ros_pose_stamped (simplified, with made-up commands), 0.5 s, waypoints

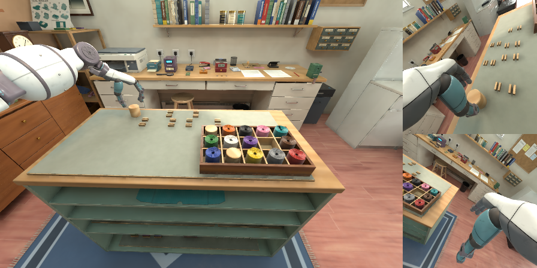R 511 -557 336, 0 0 -100, 100 0 0, 119, tips 21 -14 152, 30 130 154, 6 130 155. L 948 410 96, 2 -2 -100, -72 69 -3, 66, tips 21 -15 153, 30 -101 155, 5 -101 155. Base. Head 4 38. Camera 262 6 430, 79 6 -61, 7 -100 0
right_pose: {position: {x: 0.5112, y: -0.5568, z: 0.3361}, orientation: {x: 0.707, y: 0.707, z: 0.000, w: 0.000}}
right_gripper: {position: 0.1190}
right_thumb: {thumb_x: 0.0213, thumb_y: -0.0136, thumb_z: 0.1519}
right_index: {index_x: 0.0299, index_y: 0.1296, index_z: 0.1536}
right_middle: {middle_x: 0.0058, middle_y: 0.1303, middle_z: 0.1545}
left_pose: {position: {x: 0.9478, y: 0.4101, z: 0.0957}, orientation: {x: -0.392, y: 0.920, z: -0.014, w: 0.006}}
left_gripper: {position: 0.0659}
left_thumb: {thumb_x: 0.0214, thumb_y: -0.0148, thumb_z: 0.1534}
left_index: {index_x: 0.0298, index_y: -0.1006, index_z: 0.1550}
left_middle: {middle_x: 0.0054, middle_y: -0.1014, middle_z: 0.1549}
base: {forward: 0.0000, left: 0.0000, turn_left: 0.000}
head: {pan: 0.070, tilt: 0.657}

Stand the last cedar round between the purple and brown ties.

right_pose: {position: {x: 0.5113, y: -0.5567, z: 0.3360}, orientation: {x: 0.707, y: 0.707, z: 0.000, w: 0.000}}
right_thumb: {thumb_x: 0.0213, thumb_y: -0.0135, thumb_z: 0.1519}
right_index: {index_x: 0.0300, index_y: 0.1295, index_z: 0.1536}
left_pose: {position: {x: 0.9476, y: 0.4090, z: 0.0707}, orientation: {x: -0.392, y: 0.920, z: -0.014, w: 0.006}}
left_gripper: {position: 0.0494}
left_thumb: {thumb_x: 0.0215, thumb_y: -0.0227, thumb_z: 0.1534}
left_index: {index_x: 0.0297, index_y: -0.0912, index_z: 0.1550}
left_middle: {middle_x: 0.0054, middle_y: -0.0911, middle_z: 0.1549}
base: {forward: 0.0001, left: 0.0001, turn_left: 0.000}
head: {pan: 0.067, tilt: 0.657}
